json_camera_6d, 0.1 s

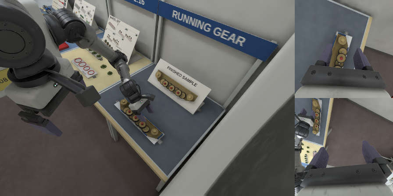R -176 23 314, 1 62 78, -26 76 -60, 94. L -3 92 771, 51 80 32, -59 59 -54, 60. Base. Camera 799, 5 -65 -76
{"right": {"position": [-0.176, 0.023, 0.314], "rotation": [0.966, 0.198, -0.165, -0.257, 0.756, -0.602], "gripper": 0.094}, "left": {"position": [-0.003, 0.092, 0.771], "rotation": [0.626, -0.084, -0.776, -0.594, 0.594, -0.543], "gripper": 0.060}, "base": [0.000, 0.000, 0.000]}

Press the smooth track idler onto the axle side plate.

{"done": true}
